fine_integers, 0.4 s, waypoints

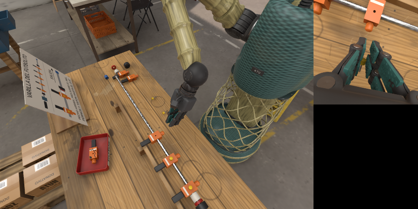R 701 -97 124, 40 -3 -92, -15 -99 -3, 11. Base. Camera 983 157 734, -38 -48 -79, -75 66 -4
70061,-9669,12376,-30647,2396,-6456,1110,0,0,0

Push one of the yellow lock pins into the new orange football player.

71720,-9823,14474,-29344,1877,-11238,593,3,4,0
